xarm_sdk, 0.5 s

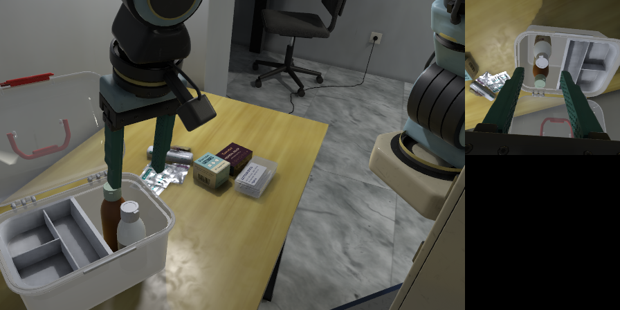R 656 -170 931, 6 -20 -98, 96 27 0, 49. Camera 734 233 1241, -38 -73 -57, -91 40 9
arm.set_servo_cartesian([655.7, -170.0, 931.2, 179.9, 11.9, 105.5])
arm.set_gripper_position(516)

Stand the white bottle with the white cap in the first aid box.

arm.set_servo_cartesian([650.1, -148.0, 944.6, 180.1, 11.9, 105.5])
